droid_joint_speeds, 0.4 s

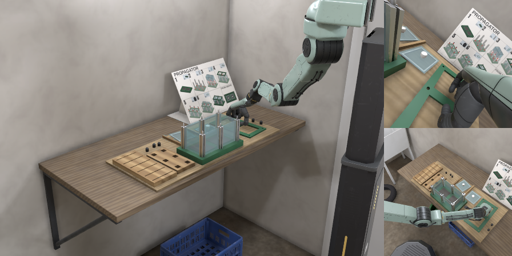R joints 50 41 41 27 -55 -49, 609 -483 887, 0 0 -100, 98 -20 0, 20, tips 22 29 129, 23 84 130, 8 52 90, -13 48 79. Torso joints 770. Base. Camera -345 1640 1913, 46 -79 -41, -86 -50 0

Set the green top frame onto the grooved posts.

[0.00, 0.01, -0.05, 0.02, 0.03, -0.03, 0.82, 0.000, 0.000, 0.000, 0.000, 0.000, 0.000, 0.000, 0.000, 0.000, 0.000, 0.000, 0.000, 0.000, 0.000, 0.000, 0.000]
